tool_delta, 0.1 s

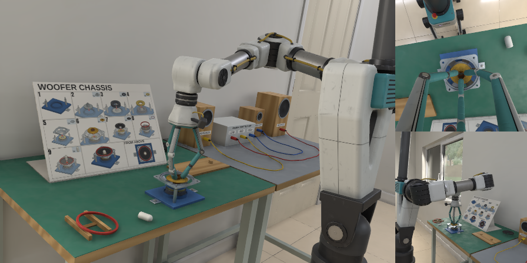R -12 366 985, 0 100 0, -99 0 -12, 17, tips 0 -15 199, 13 8 199, -13 7 199. Base. Camera 435, 3 23 97, 99 -12 0

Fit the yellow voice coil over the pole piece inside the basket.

R499499503496503500485t500506498i493495497m506496498 B500500500
